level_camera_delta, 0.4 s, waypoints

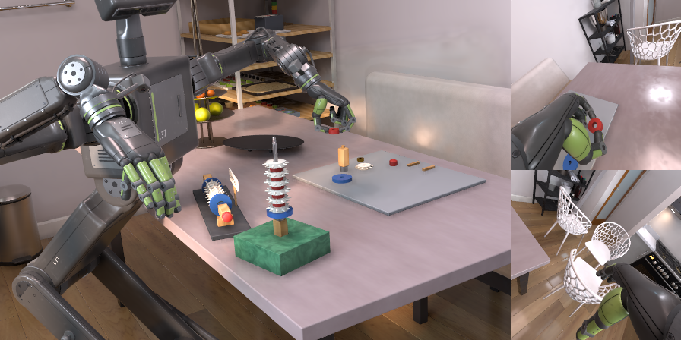R -199 337 951, 0 100 0, 76 0 -65, 96, tips 15 -12 123, 21 106 124, 4 106 125, -13 107 122, -28 104 102. L 169 411 1552, -4 97 -23, -99 -1 16, 12, tips 18 -27 107, 18 -64 108, 7 -45 64, -10 -42 57, -22 -42 52. Base. Camera 604, -2 30 95, 100 8 0

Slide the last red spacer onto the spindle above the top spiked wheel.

R500500500500500501500 L450460410499558500488t500497498i501505498m500500500r500501501l500500500
